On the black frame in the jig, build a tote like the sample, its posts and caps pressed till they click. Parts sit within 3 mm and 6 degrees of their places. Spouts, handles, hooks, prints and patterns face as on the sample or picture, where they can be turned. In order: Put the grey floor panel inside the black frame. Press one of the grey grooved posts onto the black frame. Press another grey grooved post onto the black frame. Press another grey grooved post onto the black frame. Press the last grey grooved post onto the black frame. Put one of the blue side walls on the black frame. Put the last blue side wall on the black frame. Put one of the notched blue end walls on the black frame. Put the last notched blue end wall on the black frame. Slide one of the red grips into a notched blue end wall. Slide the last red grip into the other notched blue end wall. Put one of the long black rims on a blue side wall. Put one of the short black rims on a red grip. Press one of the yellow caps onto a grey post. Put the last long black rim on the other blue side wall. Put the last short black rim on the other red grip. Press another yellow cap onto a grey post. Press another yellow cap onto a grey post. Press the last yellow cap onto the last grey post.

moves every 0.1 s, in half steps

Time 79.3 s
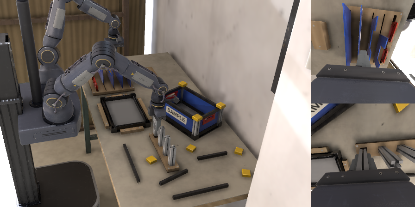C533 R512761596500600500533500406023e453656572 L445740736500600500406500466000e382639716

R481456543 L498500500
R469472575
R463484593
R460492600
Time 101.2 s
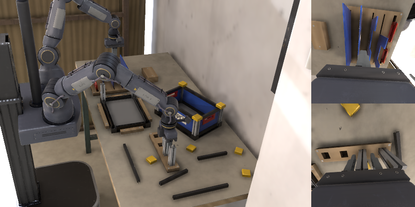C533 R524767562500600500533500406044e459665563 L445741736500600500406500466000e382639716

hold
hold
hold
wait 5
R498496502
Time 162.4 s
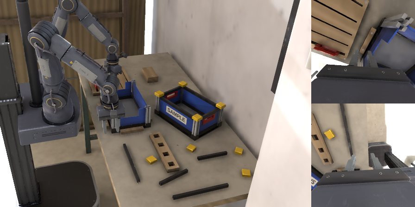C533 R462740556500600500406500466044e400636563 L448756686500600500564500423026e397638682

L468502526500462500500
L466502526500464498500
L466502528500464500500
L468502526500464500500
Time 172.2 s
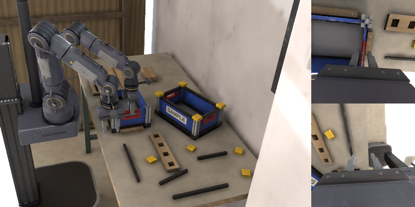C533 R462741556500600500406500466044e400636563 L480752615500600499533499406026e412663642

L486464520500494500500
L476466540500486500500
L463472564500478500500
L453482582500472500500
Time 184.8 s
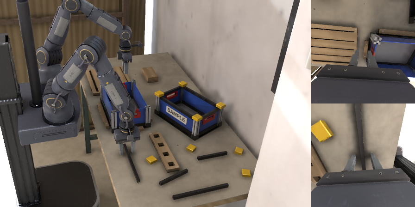C533 R479778565500600500406500467044e444650567 L465741695500600500533500406026e399640685

hold
hold
R498498502500498500460
R498498502500498500460
R498498502500500500460
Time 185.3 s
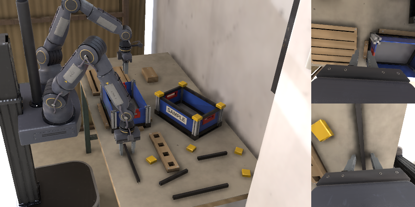C533 R479779566500600500406500466044e444650567 L465740695500600500533500406026e399640685

hold
R498498500500500500469
hold
hold
hold
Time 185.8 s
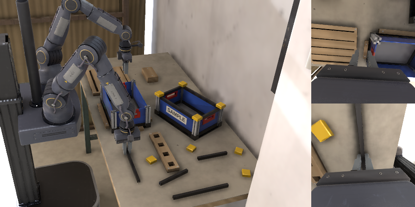C533 R479779565500600500406500466011e444650567 L465741695500600500533500406026e399640685

R498490502
R498474502
R497446505
R494418509
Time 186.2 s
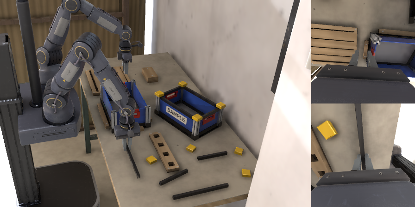C533 R479773566500600500406500466011e439646568 L465741695500600500533500406026e399640685

R490402520
R483400533
R478406549
R473418562
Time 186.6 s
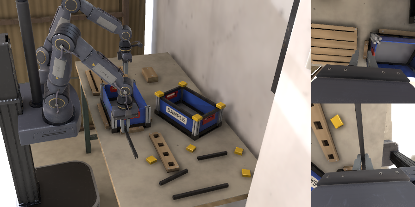C533 R476752573500600500406500466011e420638567 L465740695500600500533500406026e399640685

R469430575
R463446584498500500500
R460462590
R458472598
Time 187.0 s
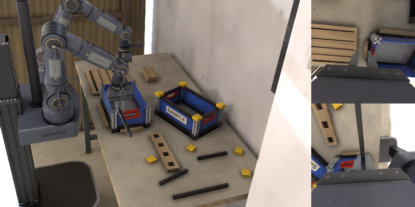C533 R468739591501600498406500466011e409636565 L465741695500600500533500406026e399640685

R458484598
R455492601500500500500
R456498599
R458504600500500500500
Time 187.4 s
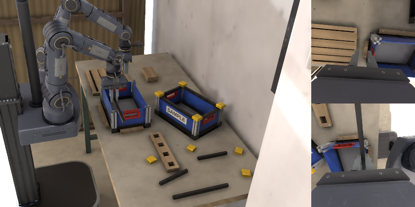C533 R458737615501600498406500466011e412636568 L465741695500600500533500406026e399640685

R457508602
R457510602500500500500
R458510600
R458512600500500500500
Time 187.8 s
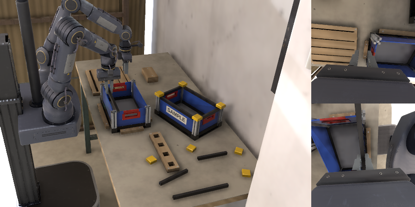C533 R449740638501600497406500466011e421636579 L465741695500600500533500406026e399640685

R458514596e540506573
R462516586500500500500e535508570
R470518567
R482520539
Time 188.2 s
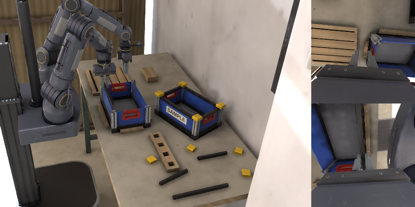C533 R442743653501600496406499466011e428637594 L465741695500600500533500406026e399640685

R491514516
R497506504
hold
hold
hold
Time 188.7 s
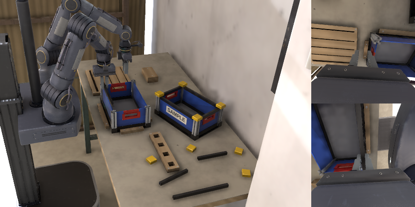C533 R441745655501600497406499466011e429638597 L465741695500600500533500406026e399640685

hold
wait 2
R498510500498500498500
R500520500
R500520500
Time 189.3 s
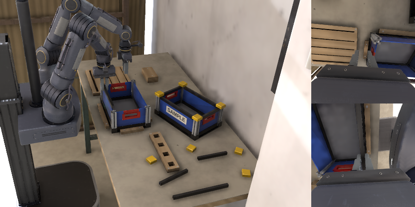C533 R442748656501600496406500466011e430638599 L465741695500600500533500406026e399640685

R500516500
R498512502
R497506505
R497508504502500500500
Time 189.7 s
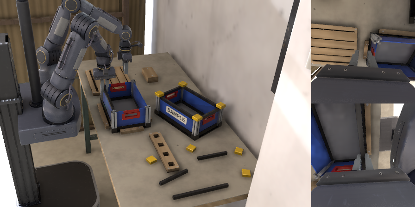C533 R441751656501600496406500466011e431639601 L465741695500600500533500406026e399640685

R498512500504502501500
R498512500504500501500
R498512498504500501500
R498506498504500501500
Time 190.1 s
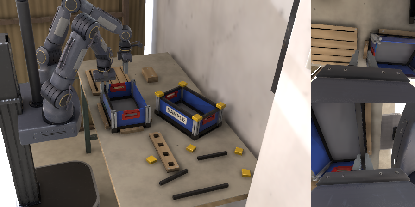C533 R441753656500600500406500467011e432639601 L465740695500600500533500406026e399640685

R498504498
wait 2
R498504498500500500534
hold
R498502498
R498500498
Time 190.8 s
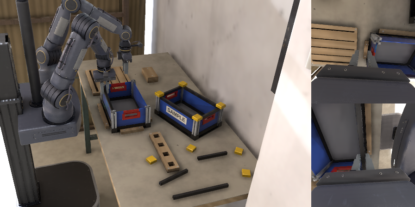C533 R441753656500600500406500467015e432639601 L465741695500600500533500406026e400640685

hold
R498492500
R498478500
R500462498
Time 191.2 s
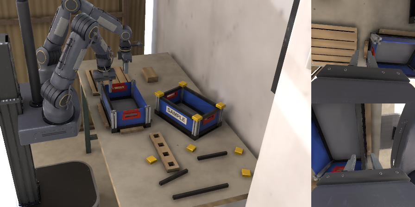C533 R441751656500600500406500467045e431639600 L465741695500600500533500406026e399640685

R507446483500494500500
R520436463500486500500
R537448438500474500500
R549468418498466500500
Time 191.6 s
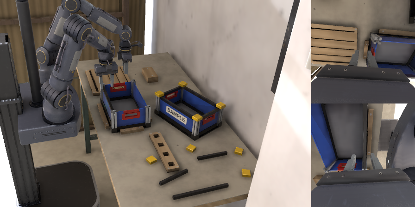C533 R445740651501600500409501460045e426636587 L465741695500600500533500406026e399640685

R555488409498464502500
R555500409500464500500
R556506405500462500500
R553510409498462500500
